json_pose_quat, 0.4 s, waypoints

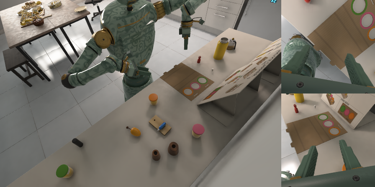R 439 -164 211, 45 74 -49, 89 -39 23, 44. L 416 192 188, 17 -9 -98, 58 -80 17, 70. Base. Camera 919 -501 762, -55 30 -78, 62 77 -14
{"right": {"position": [0.439, -0.164, 0.211], "rotation": [0.187, -0.690, -0.518, -0.469], "gripper": 0.044}, "left": {"position": [0.416, 0.192, 0.188], "rotation": [0.069, 0.946, 0.310, 0.068], "gripper": 0.070}, "base": [0.000, 0.000, 0.000]}

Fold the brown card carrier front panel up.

{"right": {"position": [0.433, -0.108, 0.181], "rotation": [0.199, -0.690, -0.560, -0.413]}, "left": {"position": [0.403, 0.176, 0.148], "rotation": [0.051, 0.874, 0.482, 0.037]}, "base": [0.000, 0.001, 0.000]}
